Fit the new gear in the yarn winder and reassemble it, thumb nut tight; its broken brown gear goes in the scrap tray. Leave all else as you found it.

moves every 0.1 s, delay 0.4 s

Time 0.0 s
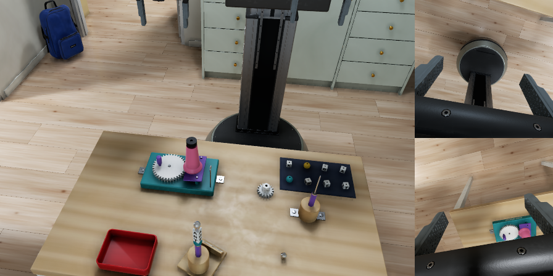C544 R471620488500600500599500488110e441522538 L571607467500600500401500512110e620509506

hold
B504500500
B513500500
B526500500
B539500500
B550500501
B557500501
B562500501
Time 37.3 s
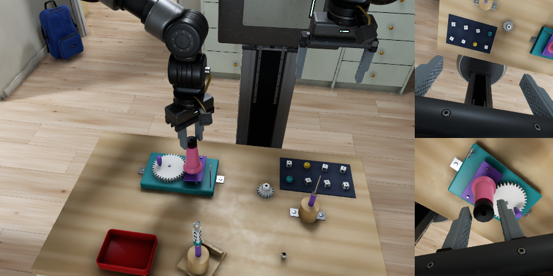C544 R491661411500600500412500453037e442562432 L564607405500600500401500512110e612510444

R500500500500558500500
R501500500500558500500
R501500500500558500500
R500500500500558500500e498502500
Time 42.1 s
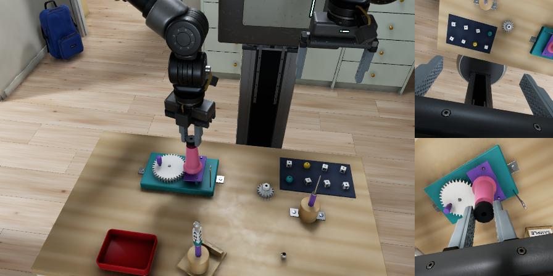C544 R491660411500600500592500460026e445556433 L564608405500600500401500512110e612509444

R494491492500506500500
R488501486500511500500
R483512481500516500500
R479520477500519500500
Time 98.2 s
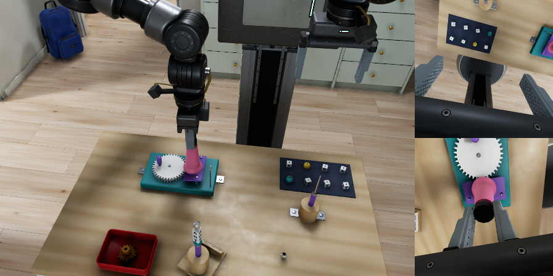C544 R491661411500600500527500596026e440567432 L564608405500600500401500512110e612509444

R501501501500513500511
hold
hold
hold
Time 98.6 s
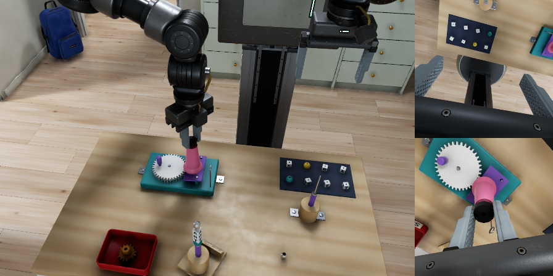C544 R491661411500600500579500561026e440567432 L564607405500600500401500512110e612509444

R500500500500497500500
R500500500500482500500
R500500500500464500500
R500499500500450500500e503495500
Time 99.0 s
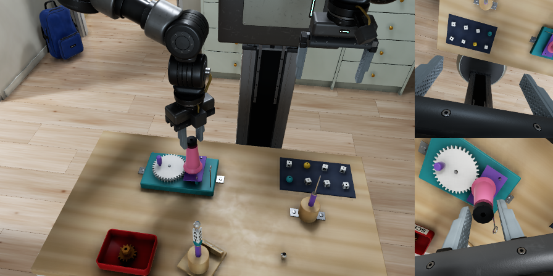C544 R491661411500600500581500559037e440568432 L564608405500600500401500512110e612509444

R500499500500444500500
R500499500500442500500
R501500500500440500500e503494500
R500500500500440500500
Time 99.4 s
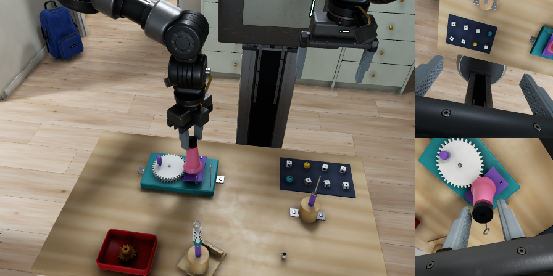C544 R491661411500600501548499587037e440567432 L564608405500600500401500512110e612509444

R500500500500441500500
R500500500500441500500
R500500500500441500500e503493500
R500500500500440500500
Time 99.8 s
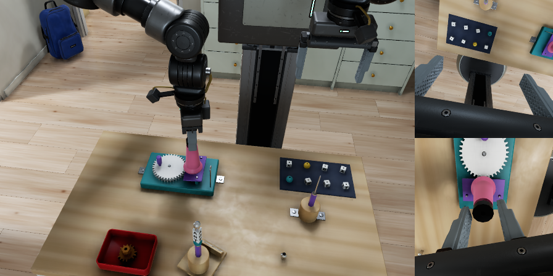C544 R491661411500600500469500595037e441565432 L564608405500600500401500512110e612509444

R500499500500440500500
R500500500500441500500
R500500500500441500500e501494501
R500500500500441500500
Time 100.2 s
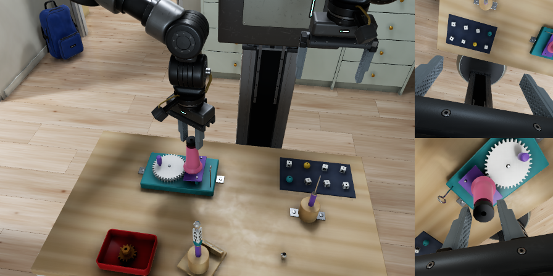C544 R491661411500600500409500541037e442563432 L564607405500600500401500512110e612509444

R500499500500440500500
R501499500500440500500e504494500
R500500500500441500500
R500500500500440500500
